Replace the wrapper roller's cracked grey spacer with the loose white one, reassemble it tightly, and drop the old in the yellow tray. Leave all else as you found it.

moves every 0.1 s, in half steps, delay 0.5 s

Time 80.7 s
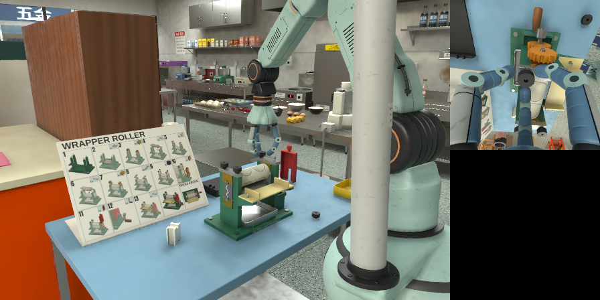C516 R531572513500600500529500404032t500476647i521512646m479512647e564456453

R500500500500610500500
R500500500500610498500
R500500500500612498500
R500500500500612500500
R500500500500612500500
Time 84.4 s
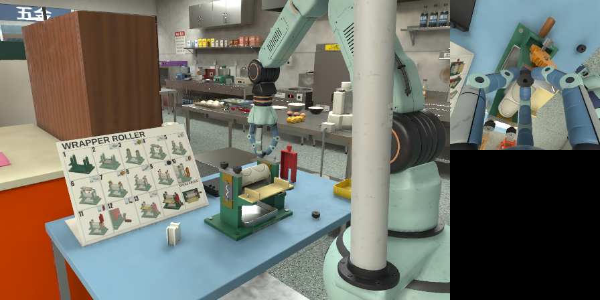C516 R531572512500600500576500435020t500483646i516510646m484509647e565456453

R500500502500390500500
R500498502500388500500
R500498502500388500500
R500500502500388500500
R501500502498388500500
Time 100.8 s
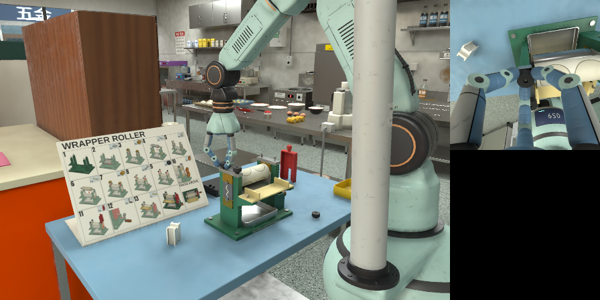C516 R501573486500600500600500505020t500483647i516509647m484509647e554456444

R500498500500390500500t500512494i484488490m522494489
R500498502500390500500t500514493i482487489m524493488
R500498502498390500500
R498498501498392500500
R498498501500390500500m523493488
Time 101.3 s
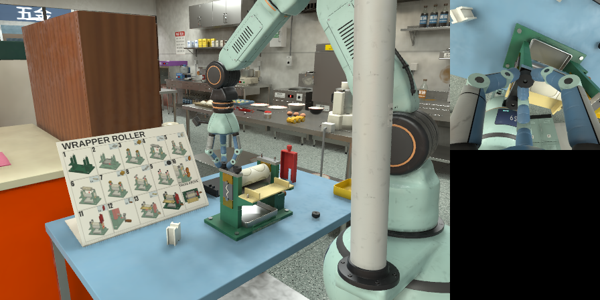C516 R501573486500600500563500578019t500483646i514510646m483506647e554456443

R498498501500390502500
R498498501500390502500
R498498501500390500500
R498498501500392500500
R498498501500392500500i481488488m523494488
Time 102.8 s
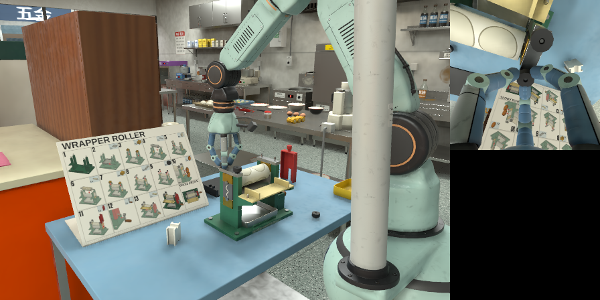C516 R501572486500600500434500425018t500483646i517507647m486508647e554456443

R500500500498390500500t500504499i494497498m505498498
R500498500498398500500t500498500i501500500m499500500
R500500500500436500500t500496500i503501500m498501500
Rt500495499i505501499m497502499
R500500500500496500500t500494500i504502499m495504499
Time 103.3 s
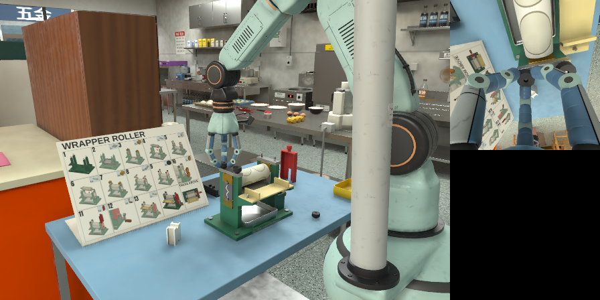C516 R501572486500600500519500402018t500483646i517508647m486509647e554456443

Rt500497500i502502499
Rt500498501i500502500m497502500
R500500500500508500500m499500500
R500500500500548500500
R500500500500588500500
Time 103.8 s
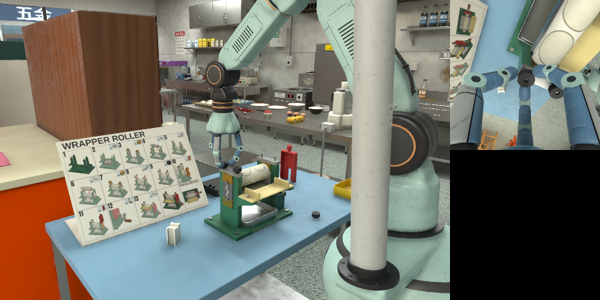C516 R501572486500600500563500423028t500478646i521510647m482511647e554456443

R500500500502608500500
R500500500502612500500
R500500500500612500500
R500500500500612500500
R500500500500612500500
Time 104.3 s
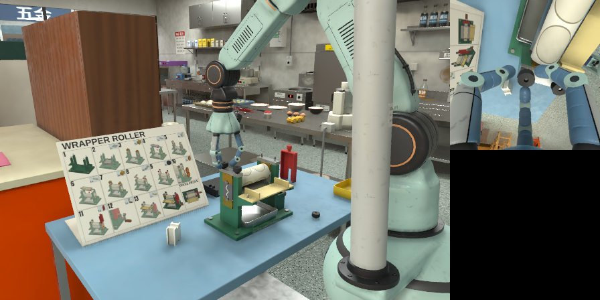C516 R501572486500600500524500403032t500476647i521512647m479512647e554456444

R500500500500610500500
R500500500500610500500
R500500500500610500500
R500500500500610500500
R500500500500610500500
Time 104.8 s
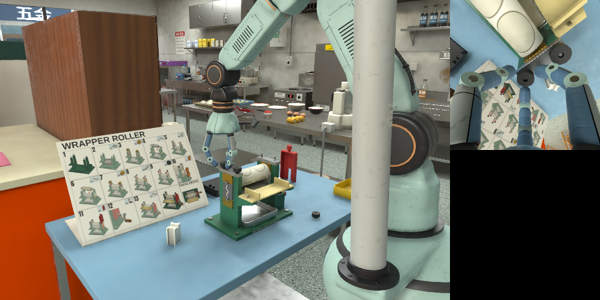C516 R501572486500600500435500424032t500476647i521512647m479512647e554456443

R500500500500612500500
R500500500500610500500
R500500500502612500500
R500500500502612500500
R500500500500612500500
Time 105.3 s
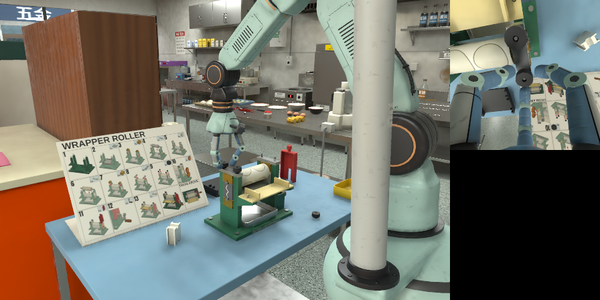C516 R501572486500600500402500518032t500476647i521512647m479512647e554456443

R500500500500610500500
R500500500500612500500
R500500500500610500500
R500500500502610500500
R500500500502612500500
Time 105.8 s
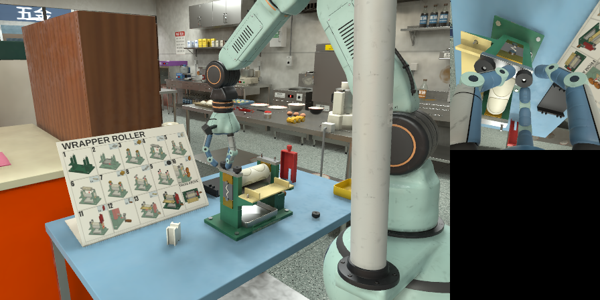C516 R501572486500600500476500597032t500476647i521512647m479512647e554456443

R500500500500612500500
R500500500500612500500
R500500500502610500500
R500500500502610500500t500505500i496498500m504498500
R500500500500612500500
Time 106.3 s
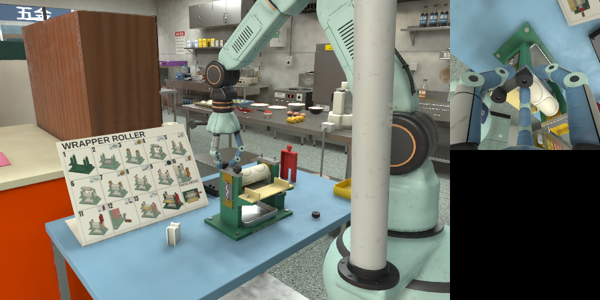C516 R501572486500600500564500577032t500476647i521512647m479512647e554456443

R500500500500604500500t500505500i495498500m504498500
R500500500500564500500t500505500i495497500m504497500
R500500500500524500500t500505500i495497500m504497500
Rt500503500i500500499m500499500
Rt500503498i494498497m504497497
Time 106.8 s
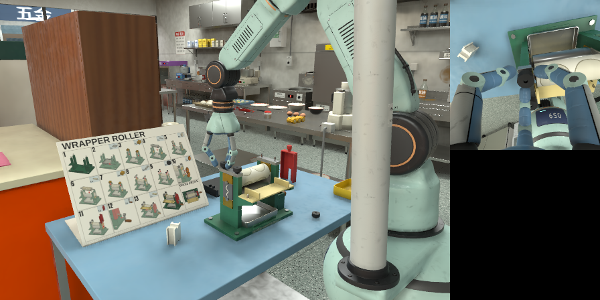C516 R501572486500600500596500474025t500480647i518510647m482511647e554456444

R500500500500492500500t500506496i490496495m509495495
R500500500500454500500
R500500500500412500500m508496496
R500498500500392500500i492495496m509496496
R500498500500388500500t500507497i491494495m510496495
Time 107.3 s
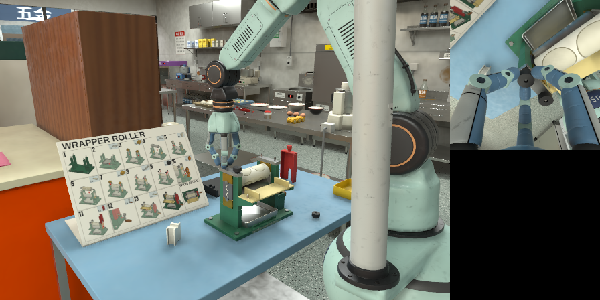C516 R501572486500600500590500456021t500483647i517509647m484510647e554456444

R500498500500388500500t500508497i490493495m512495495
R500498500500388500500
R500498500500386500500
R500498500498390500500
R500500502498390500500m513496494
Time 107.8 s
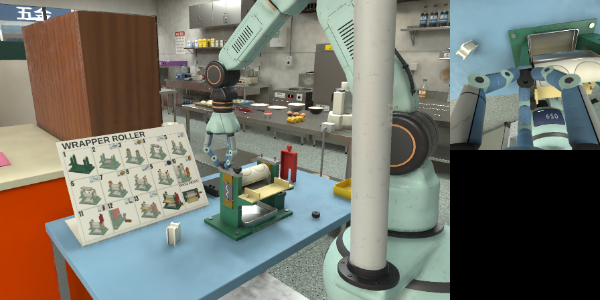C516 R501572486500600500596500529020t500483646i515509646m483509646e554456444

R500500502500388500500
R500498502500390500500
R500498502498390500500
R500500502498390500500
R500500502500390500500
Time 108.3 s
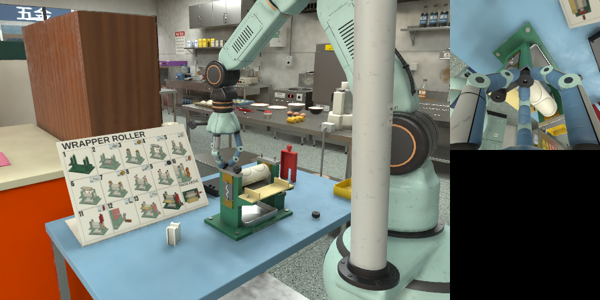C516 R501572486500600500522500598019t500483647i515508646m483508646e554456443

R498498501500388500500
R498498501500390500500
R497500503500388500500
R498500501500388500500
R498498501500388500500
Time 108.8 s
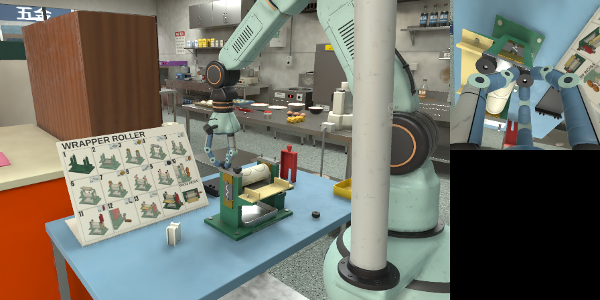C516 R501572486501600500427500568019t500483647i515507646m484508646e554456443

R498498501500386500500t500509495i489497495m511496495
R498500501498388500500
R496500501498390500500
R496498501500388500500
R496498499500388502500
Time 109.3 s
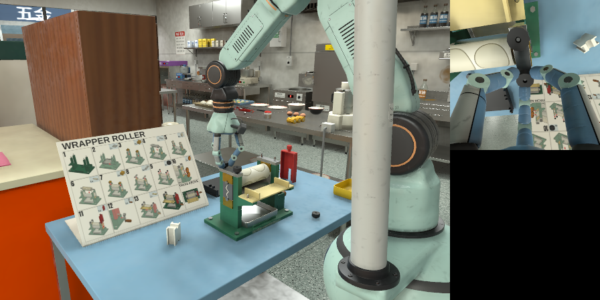C516 R501572486500600500404500472019t500482647i516507646m484509646e554456443

R498498500500388502500
R498498500500388500500t500507497i491497496m508496496
R498498500500388500500t500502499i497499499m503499499
R498498500500396500500t500499500i501500500m499500500
R498500500500434500500t500496500i503501500m497502500
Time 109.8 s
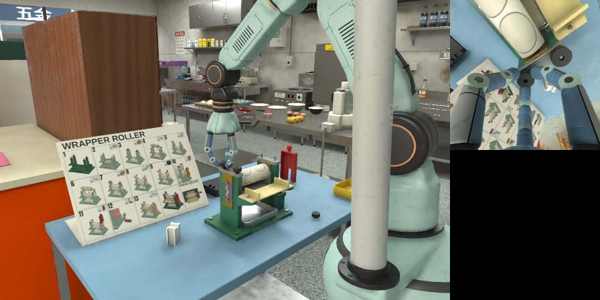C516 R501572486500600500476500403019t500483646i516508647m485509646e554456443

R499500498500476500500t500495500i504502500m497502500
hold
Rt500498500i502501500
R502500500500510500500t500499500i501501500m499501500
R502500500500548500500m499501500
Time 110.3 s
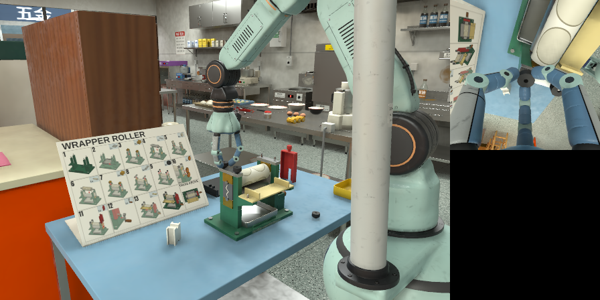C516 R501572486500600500563500422024t500480646i519510647m483510646e554456443

R500500500500588500500t500499500
R500500502500606500500
R500500502502610500500m499500500
R500500500502610500500
R500500498500612500500
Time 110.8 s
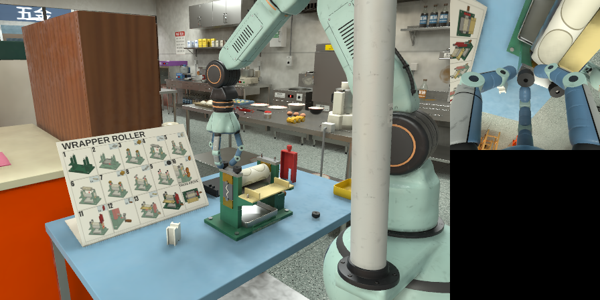C516 R501572486500600500542500409031t500477646i521511647m480512646e554456443

R500500500500610500500
R500500500500612500500
R498500500500612500500
R498500500500612500500
R500500500500610500500
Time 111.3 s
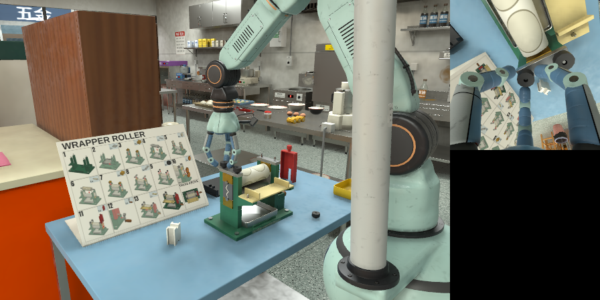C516 R501572486500600500444500417032t500477646i521511647m479512647e554456443

R500500500500610500500
R500500500500610500500
R500500500500612500500
R500500500502612500500
R500500500502610500500
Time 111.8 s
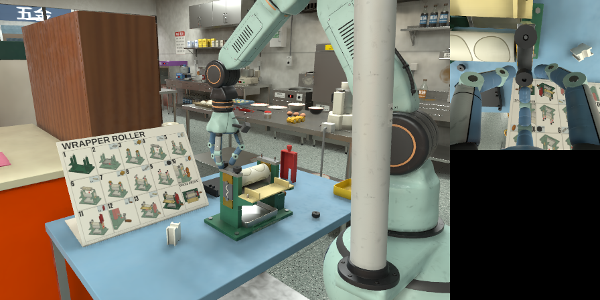C516 R501572486500600500400500497032t500477646i521511647m479512647e554456443

R500500500500612500500
R500500500500612500500
R500500500500612500500
R500500500500610500500
R502500500502610500500
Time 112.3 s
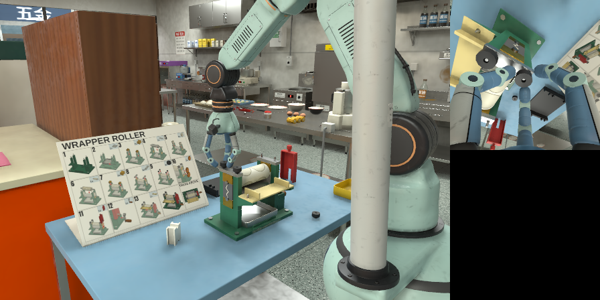C516 R501572486500600500447500585032t500477646i521511647m479512647e554456443

R502500500502610500500
R500500500500612500500
R500500500500612500500
R500500500502612500500
R500500500502612500500t500504500i495498499m504498500
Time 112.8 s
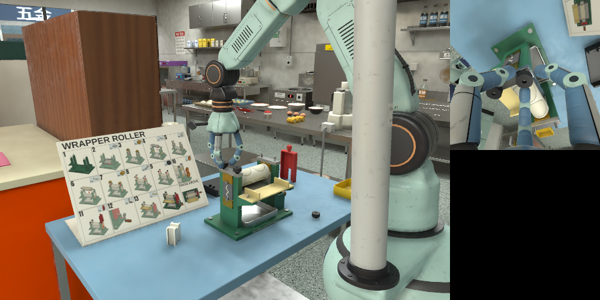C516 R501572486500600500556500583032t500476646i521511647m479512647e554456443

R500500500500610500500
R500500500500604500500i495498500m504498500
R500500500500566500500t500504500i496498500m504498500
R500500500500522500500i500501500m502499500
Rt500504501i500501500m500499500
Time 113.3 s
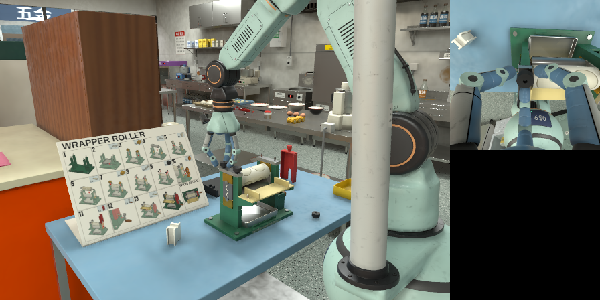C516 R501572486500600500600500504030t500477646i520511647m480512647e554456443

R498500500t500500499i496499499m502498499
R498500500500492500500t500503498i492495496m507495496
R500500500500454500500t500504498i490494496m508495496
R500500500500412500500t500505498m509495496
R498500500500394500500t500505498i490493496m510496496
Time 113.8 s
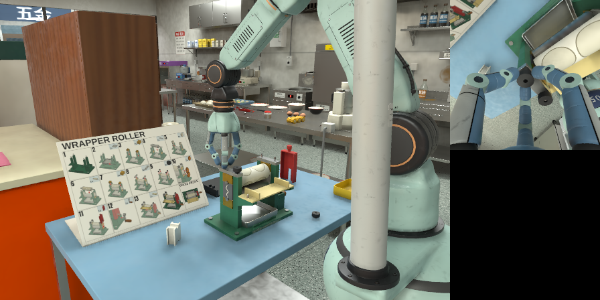C516 R501572486500600500589500455023t500482647i518510647m483510647e554456443

R498500500500390500500t500506497i490493495m512495495
R500500500500388500500t500507497i489492494m513495494
R500500500500390500500
R500498500498388500500
R500498500498388500500
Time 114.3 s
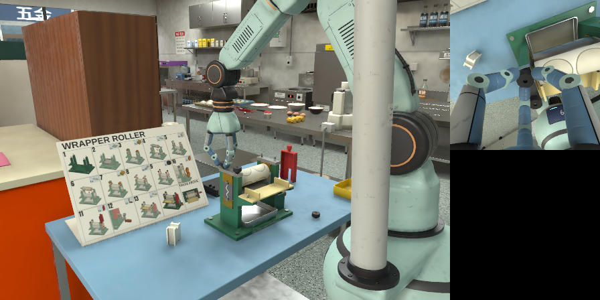C516 R501572486500600500598500518020t500483646i516510647m483509647e554456443

R500500502500388500500
R500500502500388500500
R500500502498390500500
R500500502498390500500
R500498502500388500500
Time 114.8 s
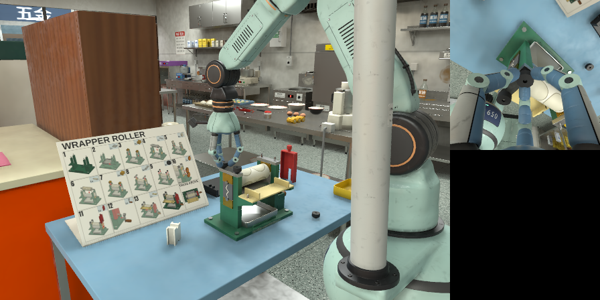C516 R501572486500600500533500594020t500483646i515509647m484509646e554456443

R498498501500386500500i490493495m513497495
R498500501500386500500
R500500502500388500500
R500500502500388500500
R498500501498388500500
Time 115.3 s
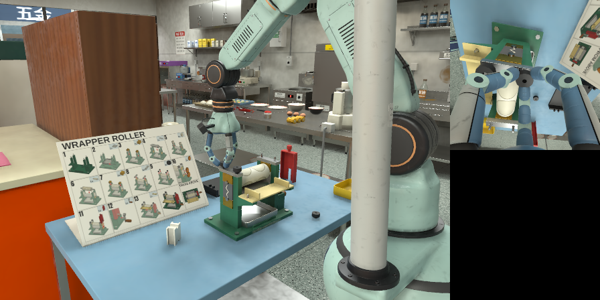C516 R501572486500600500436500577020t500482646i516508646m484508646e554456443

R498500500498388500500t500509496m510496495
R498500500500388500500
R498500500500386500500
R498500501500388500500
R498500501500390500500
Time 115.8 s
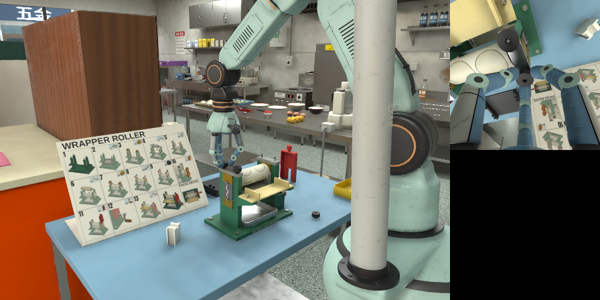C516 R501572486500600500402500483020t500482646i517507647m486509646e554456443

R498500501500388500500i487495494
R498500500500390500500
R498500500500388500500t500506498i490496496m507496497
R498500500500390500500t500502499i497498499m503499499
R498500500500398500500t500499500i501500500m499500500
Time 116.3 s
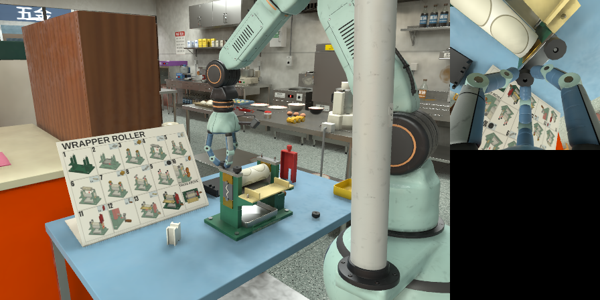C516 R501572486500600500457500410020t500482646i517508647m486509646e554456443

R498500500500436500500t500496500i503501500m498502500
R500500500500476500500t500495500i504501500m496502500
hold
Ri503501500
R500500500500508500500t500499500i501501499m498501500
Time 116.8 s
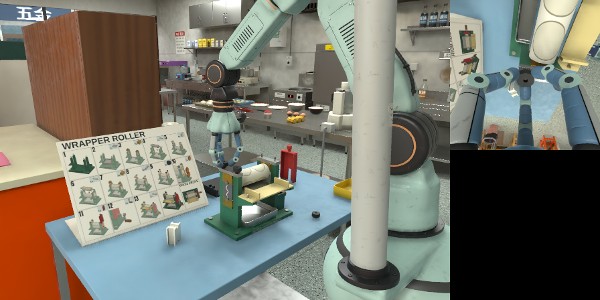C516 R501572486500600500554500416022t500482646i518509647m485510647e554456443

R500500500500548500500i500502499
R500500500500588500500
R500500502500606500500t500499500i499501500m499500500
R500500502500610500500
R500500500500610500500
